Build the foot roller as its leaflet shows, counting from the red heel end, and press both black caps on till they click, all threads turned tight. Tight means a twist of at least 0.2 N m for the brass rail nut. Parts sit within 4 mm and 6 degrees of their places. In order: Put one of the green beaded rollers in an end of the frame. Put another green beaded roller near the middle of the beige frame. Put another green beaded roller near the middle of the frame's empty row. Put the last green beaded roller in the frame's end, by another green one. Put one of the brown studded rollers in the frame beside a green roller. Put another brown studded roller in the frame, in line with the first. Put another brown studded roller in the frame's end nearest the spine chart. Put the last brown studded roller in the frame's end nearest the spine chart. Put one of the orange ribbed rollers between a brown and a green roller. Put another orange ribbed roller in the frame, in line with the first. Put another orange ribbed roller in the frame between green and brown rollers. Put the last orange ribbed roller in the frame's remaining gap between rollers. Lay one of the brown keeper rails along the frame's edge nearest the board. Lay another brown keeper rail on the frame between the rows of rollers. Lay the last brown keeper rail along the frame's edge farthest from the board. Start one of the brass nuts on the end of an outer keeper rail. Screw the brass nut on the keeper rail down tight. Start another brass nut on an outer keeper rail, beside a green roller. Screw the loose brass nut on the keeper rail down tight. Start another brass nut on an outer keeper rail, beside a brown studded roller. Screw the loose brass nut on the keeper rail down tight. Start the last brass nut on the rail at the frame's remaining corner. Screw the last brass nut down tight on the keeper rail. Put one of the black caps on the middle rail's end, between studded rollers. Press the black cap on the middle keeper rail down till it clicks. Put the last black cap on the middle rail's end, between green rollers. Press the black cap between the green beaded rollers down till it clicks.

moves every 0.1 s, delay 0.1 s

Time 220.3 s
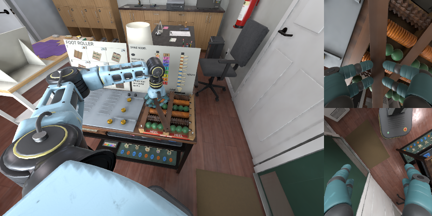C548 R603575246500600500426500567112t519434631i519566631m481566631r481434631e619549176 L506620358500600500597500524017t519516609i519483610m481483609r481516609e434565331 E533549

L571499500500520499500
L571499500501520499500
L570499501501519499500
L564500501501518499500
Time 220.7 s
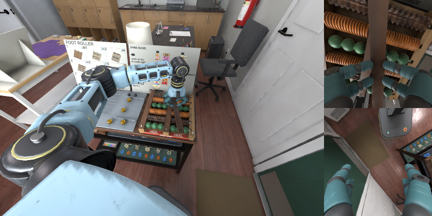C548 R603575246500600500426500567112t519434631i519566631m481566631r481434631e618549176 L530620358500600499600500501017t519516609i519483610m481483609r481516609e457566335 E533549

L554500500501516499500
L540501500501513499500
L524505500
L512506501
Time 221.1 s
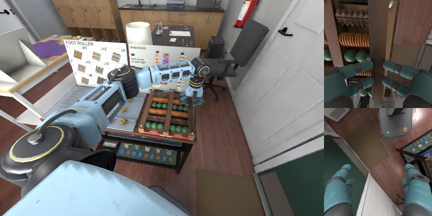C548 R603575246500600500426500567112t519434631i519566631m481566631r481434631e618549176 L544620358499600499599501486016t519516609i519483610m481483609r481516609e473566333 E533549

L504505501
hold
hold
L499500500
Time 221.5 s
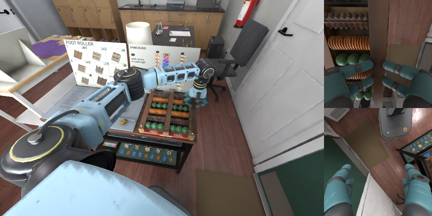C548 R603575246500600500426500567112t519434631i519566631m481566631r481434631e618549176 L547622359500600500599500484016t519516609i519483610m481483609r481516609e475566333 E533549

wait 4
L498499500
L497500500
hold
hold
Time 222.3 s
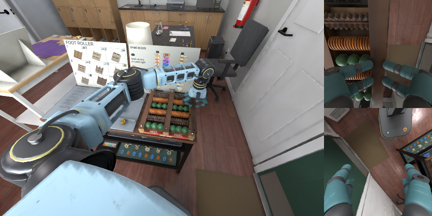C548 R603575246500600500426500567112t519434631i519566631m481566631r481434631e618549176 L546622359500600500599500484016t519516609i519483610m481483609r481516609e474567333 E533549

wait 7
L499501500
L499503500
L498504500
L498504500
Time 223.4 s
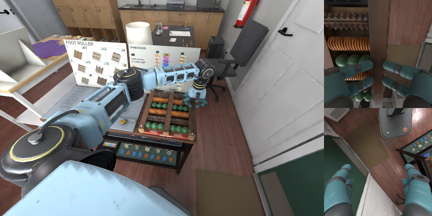C548 R603575246500600500426500567112t519434631i519566631m481566631r481434631e618549176 L546623359500600500599500484016t519516609i519483610m481483609r481516609e474567333 E533549

L498506500
L499508500
L499509500
L499509500
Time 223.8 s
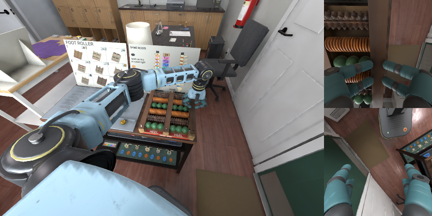C548 R603575246500600500426500567112t519434631i519566631m481566631r481434631e618549176 L546625359500600500599500484016t519516609i519483610m481483609r481516609e474568332 E533549

L499509499
L499509499
L499507499
hold
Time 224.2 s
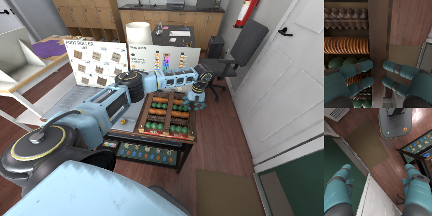C548 R603575246500600500426500567112t519434631i519566631m481566631r481434631e618549176 L546628359500600500599500484016t519516609i519483610m481483609r481516609e475569332 E533549

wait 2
Lt500498499i500504498m500503498r500497499
Lt500499499i500501499m500501499r500499499
Lt500501500i500499500m500499500r500501500
L499499500t500504500i500496500m500496500r500504500
L498493500t500506500i500494500m500494500r500506500
L499485500t500508501i500492501m500492501r500509501
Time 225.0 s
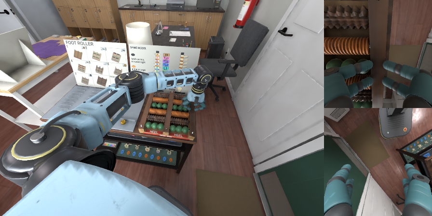C548 R603575246500600500426500567112t519434631i519566631m481566631r481434631e618549176 L546629359500600500599500484021t519518609i519481610m481481609r481518609e475569332 E533549

L499478500i500494500
L499475499t500504500r500504500
L499479499
L499485499
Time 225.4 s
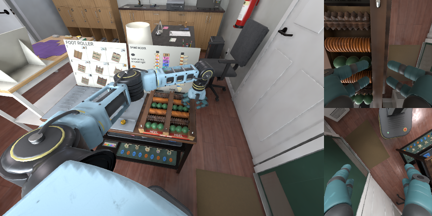C548 R603575246500600500426500567112t519434631i519566631m481566631r481434631e618549176 L546622359500600500599500484034t519525610i519475610m481475610r481525610e474566333 E533549

L499491500500501500500
hold
hold
L499499499
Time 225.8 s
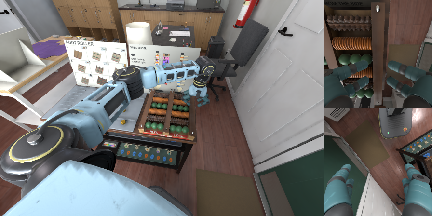C548 R603575246500600500426500567112t519434631i519566631m481566631r481434631e618549176 L546619359500600500599500483035t519525610i519474610m481475610r481525610e474565333 E533549

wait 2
Lt500502502i500499502m500498502r500502502
Lt500510512i500490512m500490512r500510512
Lt500524520i500475520m500475520r500525520
Lt500531518i500466518m500466518r500534518
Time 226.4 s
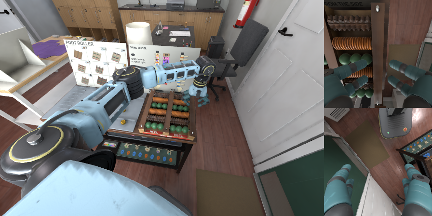C548 R603575246500600500426500567112t519434631i519566631m481566631r481434631e618549176 L546619359500600500599500483055t519536622i519465621m481465621r481535621e474565333 E533549

Lt500529509i500470510m500471510r500530510
Li500484504m500484503r500516504
Lt500508500i500491500m500491500r500509500
Li500496500r500504500
